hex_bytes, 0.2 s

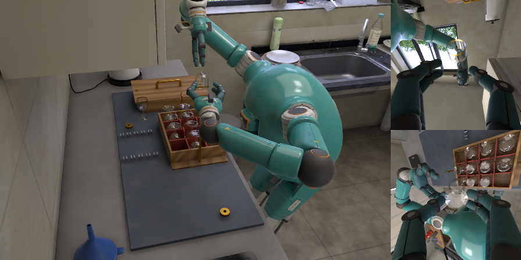R 29 493 1146, 9 85 -51, -13 52 84, 38, tips 0 -29 146, 12 28 147, -12 26 147. L 44 544 1048, -6 -9 99, -98 -18 -7, 50, tips 0 34 145, 12 -34 146, -12 -33 147. Base. Camera 828, 1 57 82, 100 -2 0

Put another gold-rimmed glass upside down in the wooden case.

800800800800800800D058008008008008008008008008007597FC79E95A9D6A069F68007FB8088008107FA8008157FA800800800
